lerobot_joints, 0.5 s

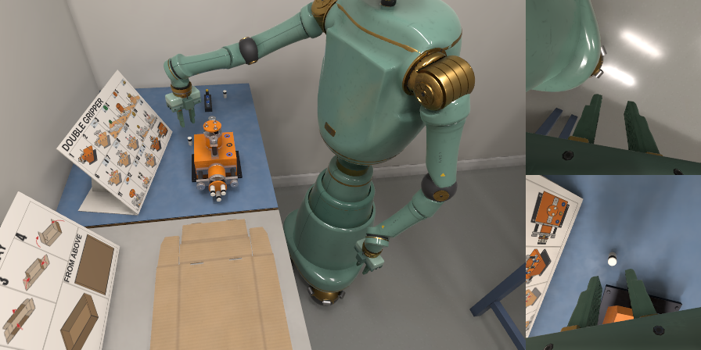R joints 55 32 -42 70 92 -121 -41, 554 -310 909, -1 1 -100, -97 -23 0, 31. L joints -12 19 -35 51 18 -30 36, 74 282 483, 0 0 -100, 2 100 0, 30. Torso joints 377. Base. Camera 729 688 1638, -31 -63 -71, -91 41 3
{"right_j1.pos": 55.2, "right_j2.pos": 32.0, "right_j3.pos": -41.6, "right_j4.pos": 69.8, "right_j5.pos": 92.5, "right_j6.pos": -121.3, "right_j7.pos": -41.1, "right_grip.pos": 28, "left_j1.pos": -12.4, "left_j2.pos": 18.8, "left_j3.pos": -34.8, "left_j4.pos": 50.6, "left_j5.pos": 18.1, "left_j6.pos": -30.1, "left_j7.pos": 36.1, "left_grip.pos": 27, "t1.pos": 376.7, "forward.pos": 0.0, "left.pos": 0.0, "turn_left.pos": 0.0}

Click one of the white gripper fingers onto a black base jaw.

{"right_j1.pos": 52.8, "right_j2.pos": 30.2, "right_j3.pos": -41.8, "right_j4.pos": 66.3, "right_j5.pos": 86.1, "right_j6.pos": -114.4, "right_j7.pos": -46.7, "right_grip.pos": 28, "left_j1.pos": -12.4, "left_j2.pos": 18.8, "left_j3.pos": -34.8, "left_j4.pos": 50.5, "left_j5.pos": 18.1, "left_j6.pos": -30.0, "left_j7.pos": 36.1, "left_grip.pos": 27, "t1.pos": 376.7, "forward.pos": -0.1, "left.pos": 0.2, "turn_left.pos": 0.0}
